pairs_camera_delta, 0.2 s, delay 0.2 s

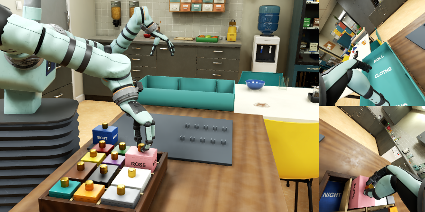R -42 99 807, -3 96 29, 67 23 -70, 9, tips 12 27 105, 19 47 105, 3 51 106. L 13 -249 1535, -2 96 29, -99 2 -12, 81, tips 13 10 103, 18 -89 104, 3 -90 105. Base. Camera 438, 1 -96 -28

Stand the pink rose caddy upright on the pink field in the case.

R: position x=+0 y=+10 z=+3 grip=-9 thumb thumb_x=+1 thumb_y=+12 thumb_z=-3 index index_x=-1 index_y=-6 index_z=-3 middle middle_x=+1 middle_y=-6 middle_z=-2 | L: position x=+0 y=+0 z=+0 | base forward=+0 left=+0 turn_left=+0.0
